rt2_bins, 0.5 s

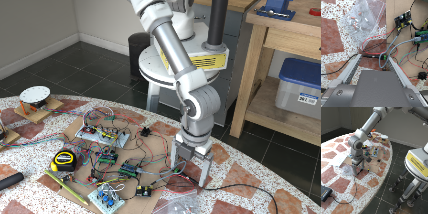R 129 534 26, 4 -4 -100, 66 -75 6, 78. Camera 313 984 625, -18 -77 -62, -97 22 1

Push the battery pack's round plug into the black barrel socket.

0 128 128 124 128 128 128 6
